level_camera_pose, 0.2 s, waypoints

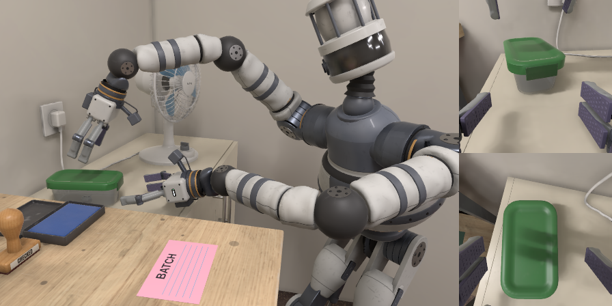R -337 257 811, -42 91 -1, -1 1 100, 116. L -212 345 778, -93 26 26, 27 1 96, 105. Camera 387, 1 29 96, 100 -4 0
R416564453458591499499501600116 L447586444407526526527501596105

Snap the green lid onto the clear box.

done
